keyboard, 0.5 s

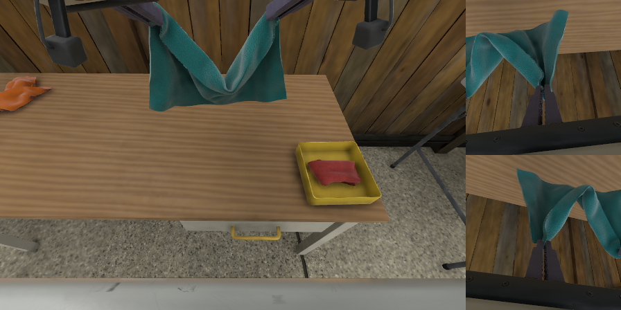R 79 149 435, -31 58 76, -95 -12 -29, 5. L -144 147 409, 10 57 81, -99 12 4, 6. Base. Head 0 55. Camera 1351, 0 81 58, 100 0 0

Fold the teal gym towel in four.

R> d9 f23 s23 k6 e2 x1 L> a21 f23 s17 k6 e2 x2
